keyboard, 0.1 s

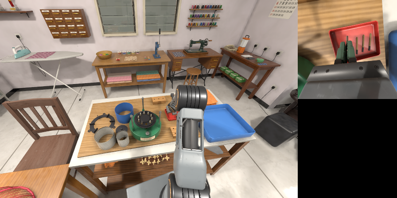R 188 666 649, 10 82 56, 97 -20 11, 6. Base. Camera 744, 0 64 76, 100 0 0

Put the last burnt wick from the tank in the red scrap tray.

> z12
